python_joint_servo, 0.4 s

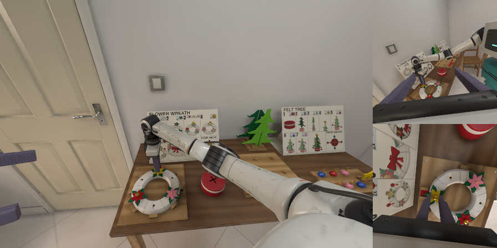R joints 61 15 -43 53 -137 100 143, 606 -209 841, 1 -1 -100, -86 51 -1, 25. L joints 42 36 -9 107 -68 86 -38, 438 97 1164, 3 -96 -28, -100 -2 -3, 128. Torso joints 371. Base. Head -36 30. Camera 144 -53 1365, 70 -51 -50, -59 -81 0
right.servo_j([1.069, 0.258, -0.744, 0.928, -2.383, 1.739, 2.494])
right.gripper.move(0.025)
left.servo_j([0.739, 0.620, -0.149, 1.860, -1.193, 1.496, -0.662])
left.gripper.move(0.128)
torso.move(0.371)
base.move(0.000, 0.000, 0.000)
head.move(-0.627, 0.525)

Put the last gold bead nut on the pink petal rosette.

right.servo_j([1.051, 0.460, -0.766, 1.217, -2.230, 1.857, 2.425])
right.gripper.move(0.029)
left.servo_j([0.742, 0.620, -0.150, 1.860, -1.193, 1.496, -0.660])
torso.move(0.370)
head.move(-0.625, 0.526)
